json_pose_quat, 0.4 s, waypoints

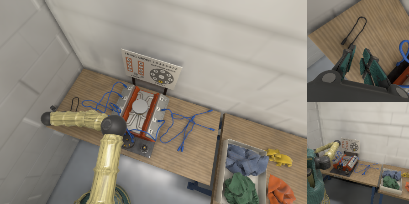R 819 70 190, 40 -1 -92, 16 -98 8, 24. Base. Camera 387 -454 1303, 39 -11 -91, -13 -99 6
{"arm": {"position": [0.819, 0.070, 0.190], "rotation": [0.021, 0.975, 0.088, 0.203], "gripper": 0.024}, "base": [0.000, 0.000, 0.000]}

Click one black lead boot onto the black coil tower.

{"arm": {"position": [0.887, 0.143, 0.121], "rotation": [0.007, 0.998, -0.057, 0.029]}}
